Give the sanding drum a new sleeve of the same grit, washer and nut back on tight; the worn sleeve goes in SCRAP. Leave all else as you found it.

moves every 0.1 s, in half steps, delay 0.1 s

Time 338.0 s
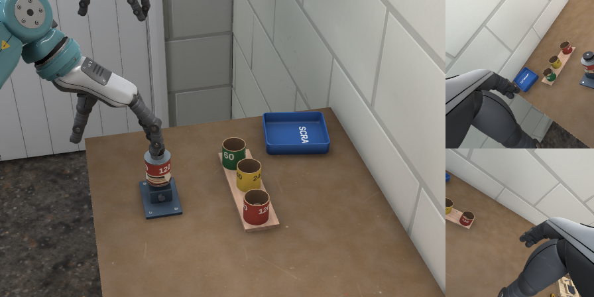C537 R464652460500600500599500486096t515488623i521606624m504606625e401630407 L449655567500600500401500513096t515512623i521394624m504394625e389643623

hold
B500502495
B500506483
B501511468
B501516454
B502520443
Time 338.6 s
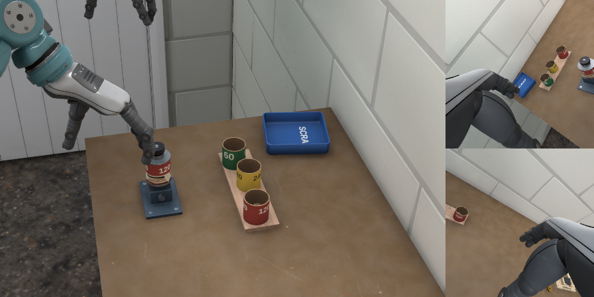C537 R460652452500600500597500477096t515488623i521606624m504606625e392630405 L455655560500600500403500522096t515512623i521394624m504394625e401643622

B502522435
B502523432
B502523434
B502521440
B502518449
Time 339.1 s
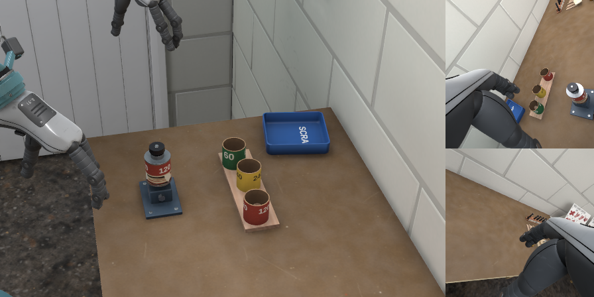C537 R447652433500600500589500454096t515488623i521606624m504606625e369630404 L468655539500600500411500546096t515512623i521394624m504394625e431643611

B501514461
B501508476
B500502491
hold
hold
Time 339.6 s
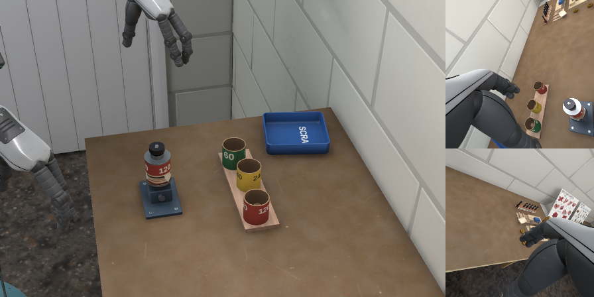C537 R441652427500600500585500447096t515488623i521606624m504606625e362630405 L472655531500600500415500553096t515512623i521394624m504394625e440643607

hold
hold
hold
hold
R500506500e504522505 L500506500
R502522499e514560514 L502522499e502520499
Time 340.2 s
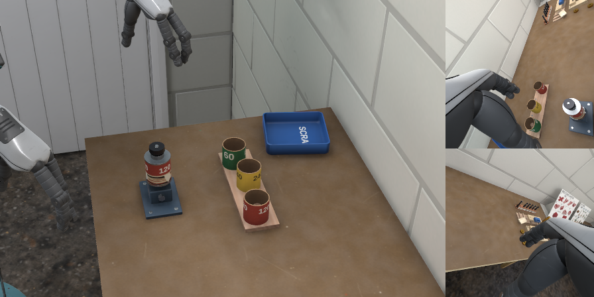C537 R441652427500600500585500447096t515488623i521606624m504606625e362632405 L472655531500600500415500553096t515512623i521394624m504394625e440643607

R502540499e521590519 L502538499e504534500
R502544499e524596521 L502542499e507540501
R500534500e524584521 L500534500e507534501
R498516501e519560525 L498516501e504520500
Re513532521
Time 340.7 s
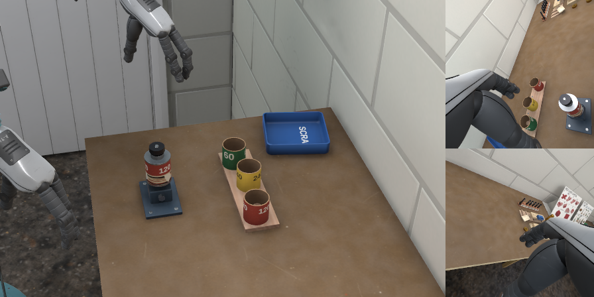C537 R441661427500600500585500447096t515488623i521606624m504606625e367653410 L472664531500600500415500553096t515512623i521394624m504394625e441652607

hold
hold
R500502500
Lm500501500
L500502496500514500500t500494501i500506501m500506500
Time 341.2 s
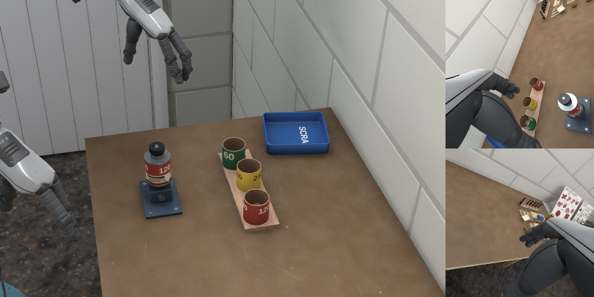C537 R441661427500600500585500447096t515488623i521606624m504606625e368655412 L472664531500600500415500553096t515512623i521394624m504394625e441652607

L500502485500536500500t500489501i500511501m500512500
L502506473500558500500t500489501i500512501m500512500
L504514464500574500500t500488500i500512500m500512500
L505526455500584500500t500488500i500511500m500512500
L504536446500590500500t500488500i500511500m500512500
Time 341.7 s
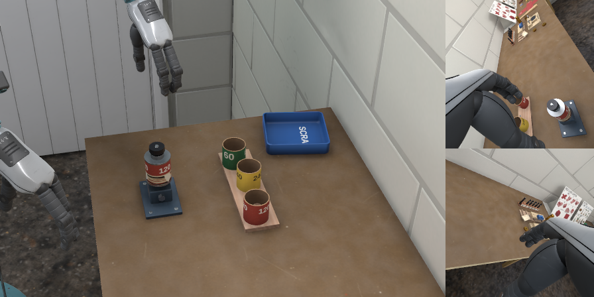C537 R441661427500600500585500447096t515488623i521606624m504606625e368655412 L472667523500600500455499589069t515496624i521412626m504411625e442654604

L504546446500594500500t500493500i500503500m500502500
L504554453500594500500t501477498i500514499m500507499
L504554464498592501500t500497500i500503500m500503500
L503550475497588499500t501487498i500511499m500508499
L500544485499578498500t499508500i500496500m500500501
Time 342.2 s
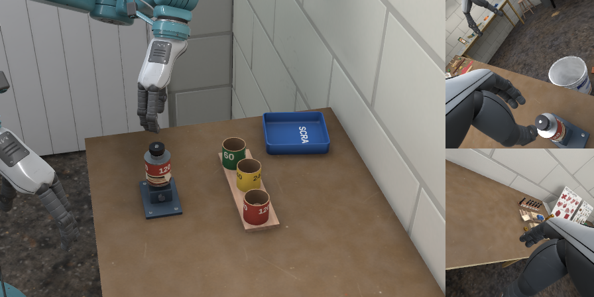C537 R441661427500600500585500447096t515488623i521606624m504606625e368655412 L473680512499600500537501593043t516480624i521424625m504421625e448660586

L500534494499564498500m500499500
L501524497499544498500
L500520500m500499500
L500514500502504499500
L501506502
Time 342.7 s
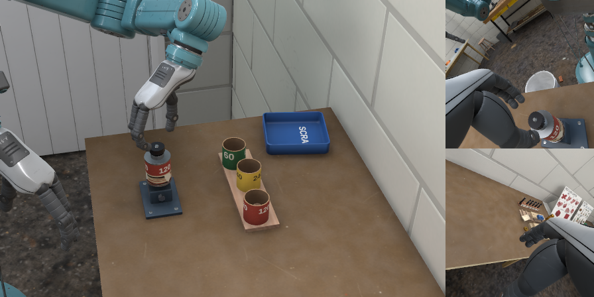C537 R441661427500600500585500447096t515488623i521606624m504606625e368655412 L473687511500600500565500576051t515486624i521420625m504420625e450661578

hold
hold
L500502500500506500500t500499500
L498508501500534500500e510484483
L497512503500566500500t501488499i500507499m500504499e524458469
L497516503500592500500t500498500i500502500m500502500e530436453
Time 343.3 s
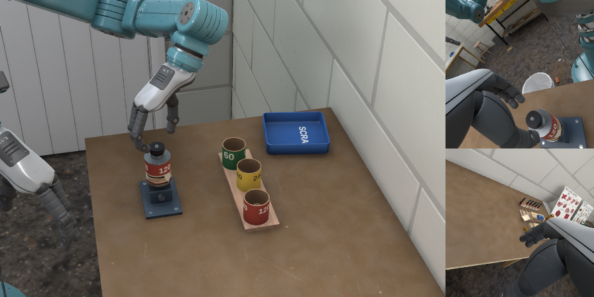C537 R441661427500600500585500447096t515488623i521606624m504606625e368655412 L473688511500600500577500563050t515485624i521420625m504420625e452657575

L498518505500606500500t500493500i500505500m500503500e529428438
L499518503500604500500t501481496i500513498m500508499e520432433
L499516503500592500500t500502500i500500501m500502500e512446441
L501512502500562500500t500507501e505466461
L498510501500534500500t499513502i500493501e500484480
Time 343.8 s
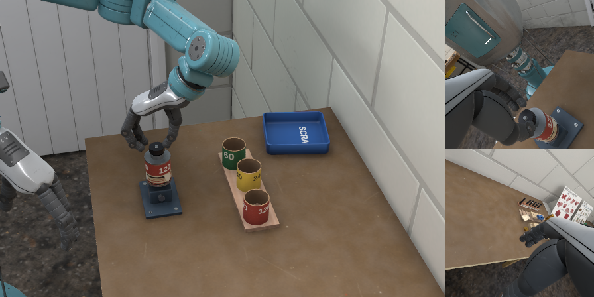C537 R441661427500600500585500447096t515488623i521606624m504606625e368655412 L472693512500600500598500479037t516478624i521426626m504425625e457642560

L500506500t499506501
Lt500502500
L500502500500500500500
Lt500499500
Lt500496500i500503500m500502500
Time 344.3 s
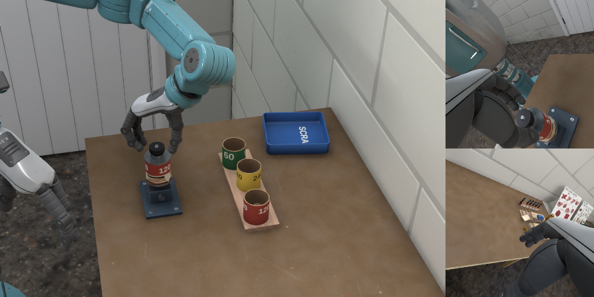C537 R441661427500600500585500447096t515488623i521606624m504606625e368655412 L472694512500600500596500473043t515483624i521424625m504424625e457641559

L500502500t500491500i500508500m500508500
L499504498t500488500i500512500m500511500
L499504498t500496500i500503500m500501500e502494499
Lt502481495i499512497m500505498
Lt504466486i499520492m500509496
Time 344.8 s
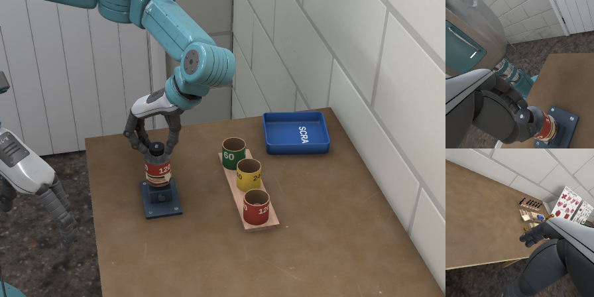C537 R441661427500600500585500447096t515488623i521606624m504606625e368655412 L473694512500600500596500473026t515474624i521434625m504431625e457641559

Lt506456477i499528487m500515494
Lt505458478
L496500500500498500500t505457477i499528487m501513495
L495500498500482500500t504459478i498525488
L495500498500462500500t503462481i498522490m501512496
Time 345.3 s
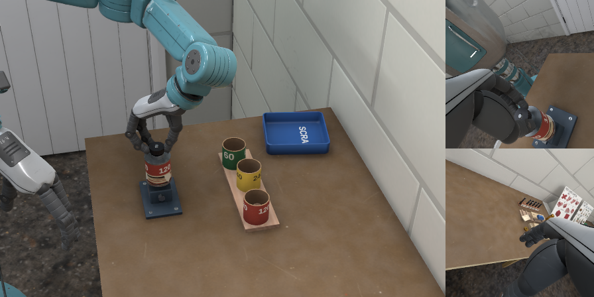C537 R441661427500600500585500447096t515488623i521606624m504606625e368655412 L473694513500600500598500478018t517470623i521438624m504436623e457641560

L495500498498438501500t502466485i499519493m501510497
L494500496498418501500t501470488i498516494m501508497
L494500496500402500500t500475491i497513496m501507498e493506587
L496500495500394500500t500478492i498511496m501506498
L498500494498390501500t500481494i499510497m501505499
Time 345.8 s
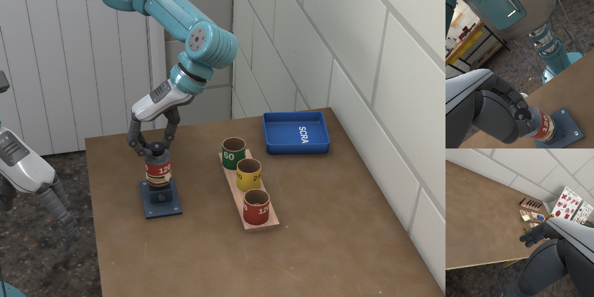C537 R441661427500600500585500447096t515488623i521606624m504606625e368655412 L472694512501600501580499560019t516470624i522438624m504435624e456643579

L498502494498390501500t499483494i499509497e472494600
L500502496498392501500t499482494
L500502496498396501500t500479493i499510496
L503502497498408501500t500478493i499511496m500506498
L503502497498424501500t501476492i499512496m500507497
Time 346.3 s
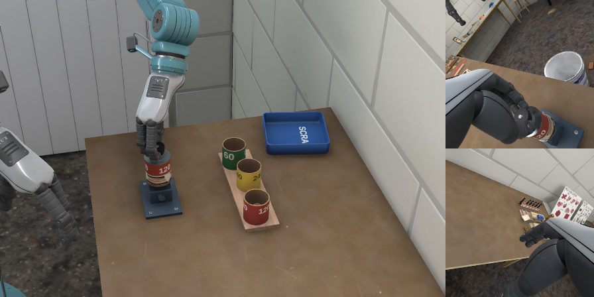C537 R441661427500600500585500447096t515488623i521606624m504606625e368654412 L471694512500600500501500600019t516471624i522438624m504435624e449640600

L503500497499454498500t501475491i499513496
L504500498499482498500
Lt501476491
Li498511496
Lt501483494i499508497m501505498
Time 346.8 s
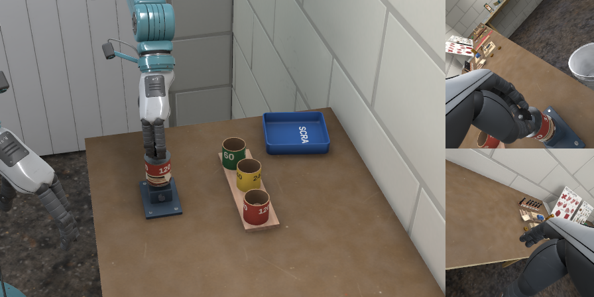C537 R441661427500600500585500447096t515488623i521606624m504606625e368654412 L471694511500600499487500599019t516470624i521438624m504435624e447639603

Lt500494498i500503499m500502499
L504498498t500501500i501500500m500499500
L504490498t500501500i500499500
L504482500t500501500i500498500m500498500
L504474500t500501500i500498500m500497500
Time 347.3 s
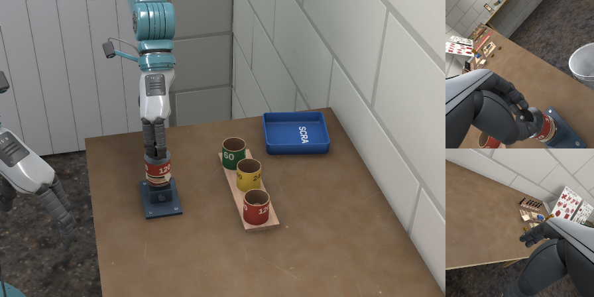C537 R441661427500600500585500447096t515488623i521606624m504606625e368654412 L472692511500600500487500599024t516474624i522436625m504434624e447639603

L504474500t499505500i500494500m500494500
L503484501t499511500i499488501m500488501
Lt499515500i499483501m500484501
Lt500514500i499485500m500486500
Lm500493500
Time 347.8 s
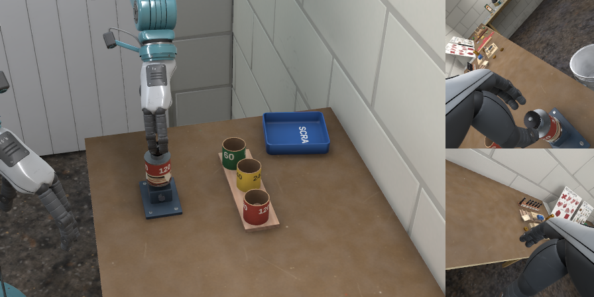C537 R441661427500600500585500447096t515488623i521606624m504606625e368654412 L473689511500600500487500599055t515488624i521419626m504417625e447638603

Li500495500
hold
Lt500504501i499494501m500509498
Lt500511501i497488501m501526486
Lt500516500i495483499m501536467
Lt500516498i495486497m502531456
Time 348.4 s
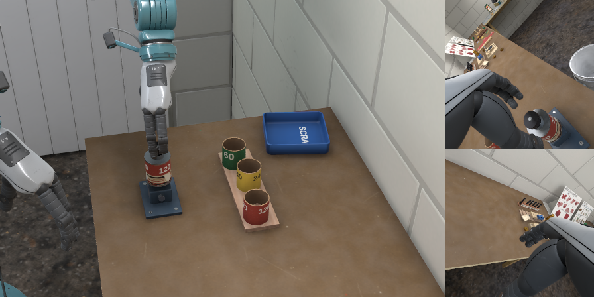C537 R441661427500600500585500447096t515488623i521606624m504606625e368654412 L472689511500600500487500599065t515499625i519405627m504433617e447638603

Lm501516465
hold
hold
Lm500500498
hold
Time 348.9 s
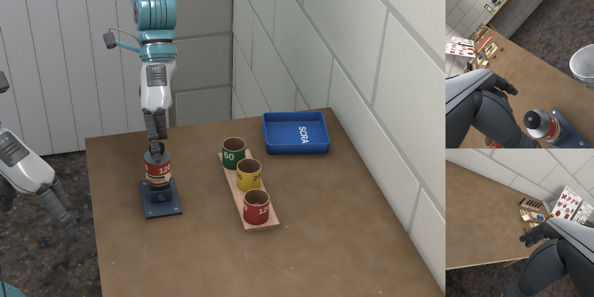C537 R441661427500600500585500447096t515488623i521606624m504606625e368654412 L472689511500600500487500599072t515512623i515394623m506456575e447638603

hold
Lt500498501i500502501
L495504504t500491501i500512502
L491508510i500511502
L487512516t500488501
L486514519t500493501i500502500
L484514520t500492501i500512501m500500498
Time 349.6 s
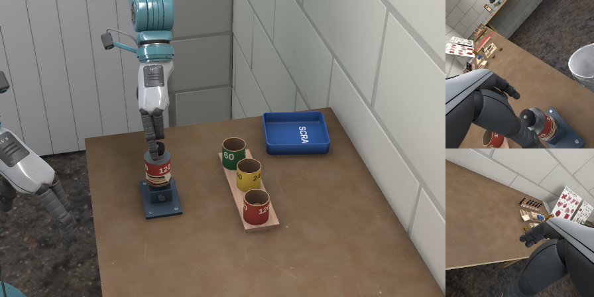C537 R441661427500600500585500447096t515488623i521606624m504606625e368654412 L470691514500600500487500599054t515500626i515405626m506456575e446638606

L484514518501500502500t500507499i500501500m500500499
L485512517t500502499i500500499
L493510514i500496499m500500501
L515506511t500500499
L539502510t500499499
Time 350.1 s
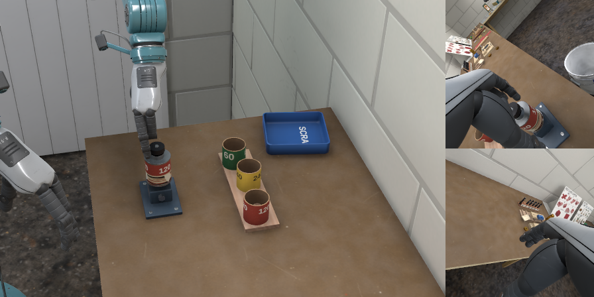C537 R441661427500600500585500447096t515488623i521606624m504606625e368654412 L468694518500600500487500599053t515500625i515408625m506456574e443638609

L542500517t500491501i500512501m500500499
L534500529t501475500i501530499m500500497
L512500540t502466498i502542496
L490502543t501478498i503534497m500500497
L473498529t499518499i499480500m500500502
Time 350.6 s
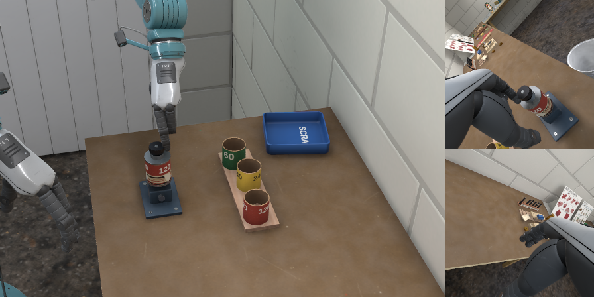C537 R441661427500600500585500447096t515488623i521606624m504606625e368654412 L474694526499600500487500599008t517471624i517440623m506456571e441637613

L465500510
L466500490t499524500
L473500477
L489498463e521498476
L509500459i500494500e525502470
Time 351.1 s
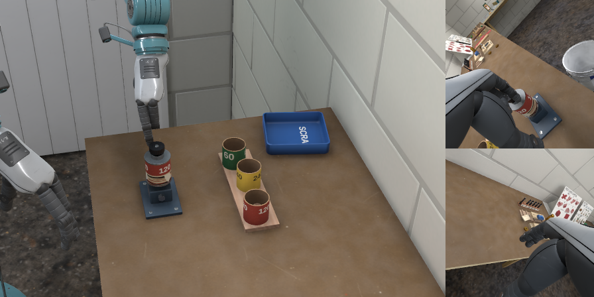C537 R441661428500600500585500447096t515488623i521606624m504606625e368655412 L467694524499600500487500599048t515498624i515412626m506456574e441636613

L529498471i500494500
L540498488i499494499
L541500511i498498499
L533500527
L513500538i498505501
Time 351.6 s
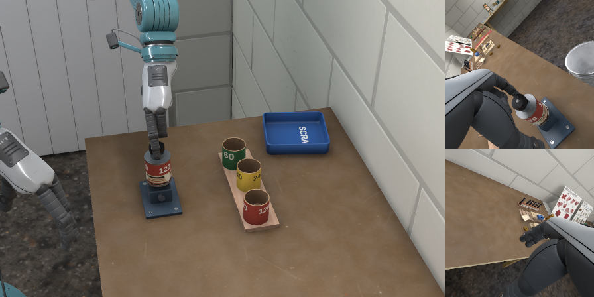C537 R441661427500600500585500447096t515488623i521606624m504606625e368654412 L474694521499600500488500599055t515498624i515400624m506456574e443637610

L492500538i499508501
L473500529i501510502
L460500512i504510502
L457500490
L469500472i503500501
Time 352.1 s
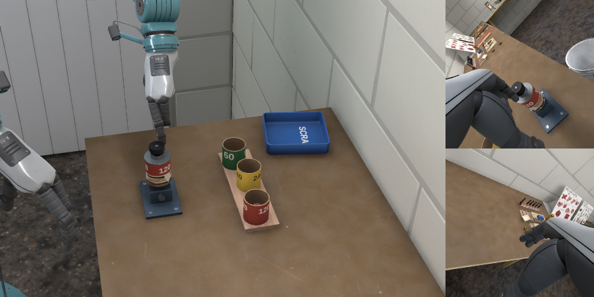C537 R441661428500600500585500447096t515488623i521606624m504606625e368654412 L470693527500600500486500599049t515498624i514412626m506456574e439635615

L490500465i502498500
L509500464i501495500
L528500473i500494499
L540500488i499493499
L543500510i498495499
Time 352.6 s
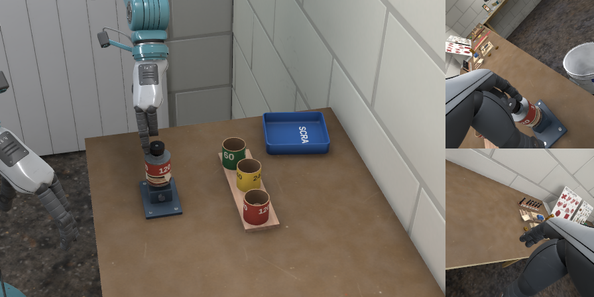C537 R441661427500600500585500447096t515488623i521606624m504606625e368654412 L469693519499600500488500599051t515499624i518408626m506456574e444637609

L533500527
L514498540i497504500
L493498542i498509501
L474500530i500512502
L458500513i503511502
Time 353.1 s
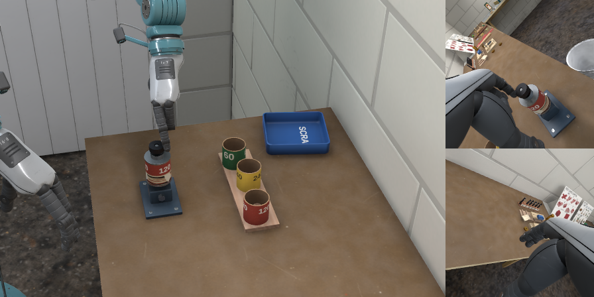C537 R441661427500600500585500447096t515488623i521606624m504606625e368654412 L474693527500600500486500599052t515498624i512407624m506456574e440636614

L457502490i504506502
L470502474i503500501
L492500464i502497500
L510500466i501495499
L529498475i500494499
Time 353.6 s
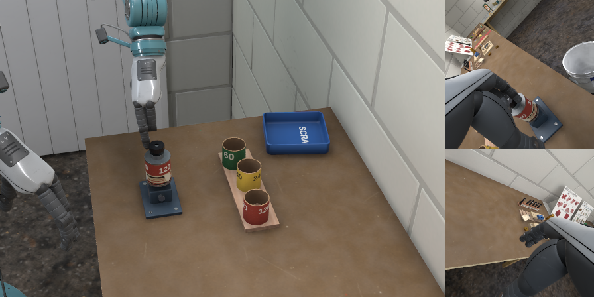C537 R441661427500600500585500447096t515488623i521606624m504606625e368654412 L467693522499600500488500599048t515499624i517414626m506456574e442637611

L538498487i499493499e516498480
L533498497i498495500
Li498500500
Li497502500
Li497503500
